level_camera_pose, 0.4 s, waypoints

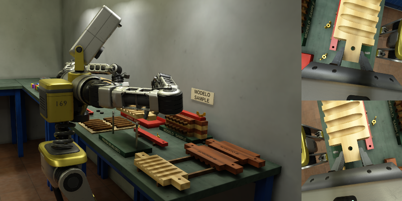R 10 354 1403, -25 88 41, 85 0 52, 44. L -146 353 1655, 26 87 -42, -85 0 -52, 44. Base. Camera 1400, 1 19 98, 100 -3 0
R502588601475588541585500552044 L464588664526587458415500448044 B500500500

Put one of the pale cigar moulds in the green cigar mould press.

R489590593475588541585499553030 L450591656525587459415500448030
